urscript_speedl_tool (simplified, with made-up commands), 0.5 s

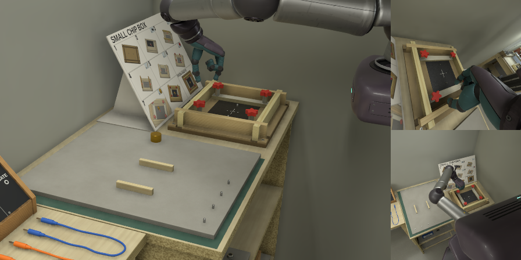R 55 477 1443, 0 100 1, 92 0 39, 25, tips 15 19 124, 15 74 125, 6 44 74, -10 40 66, -22 39 59. Base. Camera 630, 2 41 91, 100 -4 0

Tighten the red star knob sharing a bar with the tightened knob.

speedl(in_tool([-0.040, 0.035, 0.019, 0.01, 0.00, -1.27]), a=5)
rq_move(188)
set_thumb([0.000, 0.000, 0.000])
set_index([0.000, 0.000, 0.000])
set_middle([0.000, 0.000, 0.000])
set_ring([0.000, 0.000, 0.000])
set_little([0.000, 0.000, 0.000])
set_base([0.000, 0.000, 0.000])
